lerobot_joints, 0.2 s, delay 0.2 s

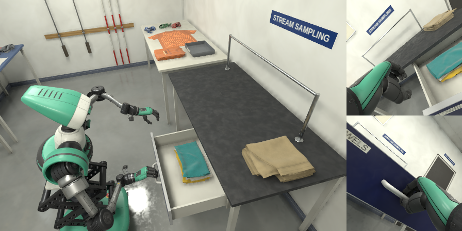R joints 41 41 -86 111 -65 -79 107, 493 -83 687, 81 -1 -58, 58 1 81, 0, tips 15 41 122, 20 51 123, 4 52 123, -12 55 120, -28 58 109. L joints 87 72 -75 134 29 -68 72, 554 204 887, 38 1 -93, -93 -1 -38, 36, tips 15 -21 124, 21 -72 125, 4 -73 125, -13 -73 121, -28 -74 109. Torso joints 143. Base. Camera 487 -952 1830, 14 77 -62, 97 -23 -7
{"right_j1.pos": 41.0, "right_j2.pos": 41.5, "right_j3.pos": -86.0, "right_j4.pos": 110.8, "right_j5.pos": -65.4, "right_j6.pos": -78.6, "right_j7.pos": 106.6, "right_grip.pos": 0, "right_thumb_x.pos": 15.1, "right_thumb_y.pos": 41.0, "right_thumb_z.pos": 122.3, "right_index_x.pos": 20.2, "right_index_y.pos": 51.4, "right_index_z.pos": 122.9, "right_middle_x.pos": 4.2, "right_middle_y.pos": 52.2, "right_middle_z.pos": 122.6, "right_ring_x.pos": -12.5, "right_ring_y.pos": 55.4, "right_ring_z.pos": 120.3, "right_little_x.pos": -27.7, "right_little_y.pos": 58.0, "right_little_z.pos": 109.1, "left_j1.pos": 86.9, "left_j2.pos": 71.9, "left_j3.pos": -74.6, "left_j4.pos": 134.1, "left_j5.pos": 29.4, "left_j6.pos": -67.6, "left_j7.pos": 72.3, "left_grip.pos": 38, "left_thumb_x.pos": 14.9, "left_thumb_y.pos": -20.9, "left_thumb_z.pos": 124.1, "left_index_x.pos": 21.0, "left_index_y.pos": -72.2, "left_index_z.pos": 125.0, "left_middle_x.pos": 4.3, "left_middle_y.pos": -72.6, "left_middle_z.pos": 125.2, "left_ring_x.pos": -12.8, "left_ring_y.pos": -72.8, "left_ring_z.pos": 121.3, "left_little_x.pos": -27.7, "left_little_y.pos": -74.4, "left_little_z.pos": 108.9, "t1.pos": 142.6, "forward.pos": 0.0, "left.pos": 0.0, "turn_left.pos": 0.0}

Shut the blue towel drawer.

{"right_j1.pos": 41.1, "right_j2.pos": 41.7, "right_j3.pos": -85.6, "right_j4.pos": 111.5, "right_j5.pos": -65.4, "right_j6.pos": -78.8, "right_j7.pos": 106.7, "right_grip.pos": 0, "right_thumb_x.pos": 20.5, "right_thumb_y.pos": 73.7, "right_thumb_z.pos": 102.9, "right_index_x.pos": 19.8, "right_index_y.pos": 39.6, "right_index_z.pos": 116.8, "right_middle_x.pos": 4.3, "right_middle_y.pos": 50.2, "right_middle_z.pos": 121.6, "right_ring_x.pos": -11.9, "right_ring_y.pos": 53.3, "right_ring_z.pos": 119.6, "right_little_x.pos": -25.3, "right_little_y.pos": 53.0, "right_little_z.pos": 107.6, "left_j1.pos": 86.8, "left_j2.pos": 72.1, "left_j3.pos": -74.7, "left_j4.pos": 134.4, "left_j5.pos": 29.2, "left_j6.pos": -67.7, "left_j7.pos": 72.5, "left_grip.pos": 38, "left_thumb_x.pos": 14.9, "left_thumb_y.pos": -20.5, "left_thumb_z.pos": 124.0, "left_index_x.pos": 20.9, "left_index_y.pos": -72.6, "left_index_z.pos": 125.0, "left_middle_x.pos": 3.9, "left_middle_y.pos": -73.3, "left_middle_z.pos": 125.0, "left_ring_x.pos": -12.9, "left_ring_y.pos": -72.8, "left_ring_z.pos": 121.2, "left_little_x.pos": -27.6, "left_little_y.pos": -74.5, "left_little_z.pos": 108.9, "t1.pos": 143.1, "forward.pos": 13.4, "left.pos": 0.0, "turn_left.pos": -0.1}
